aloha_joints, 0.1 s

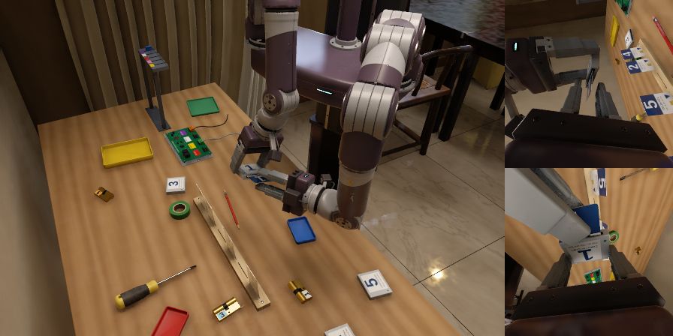R joints -44 40 25 100 138 -30 17, 355 -11 224, 13 -33 -93, 89 -37 26, 69. L joints 17 81 14 97 -97 -87 60, 375 57 226, 17 -99 -2, 29 7 -95, 28. Torso joints 904. Base. Camera 948 527 868, -58 -51 -63, -65 76 -1
[0.304, 1.410, 0.249, 1.693, -1.699, -1.521, 1.055, 0.30, -0.763, 0.692, 0.437, 1.750, 2.407, -0.520, 0.304, 0.74, 0.904, 0.000, 0.000, 0.000]

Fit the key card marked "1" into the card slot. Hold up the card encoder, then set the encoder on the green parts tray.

[0.367, 1.406, 0.235, 1.676, -1.762, -1.515, 1.091, 0.30, -0.764, 0.692, 0.437, 1.750, 2.407, -0.520, 0.304, 0.63, 0.904, 0.000, 0.000, 0.000]
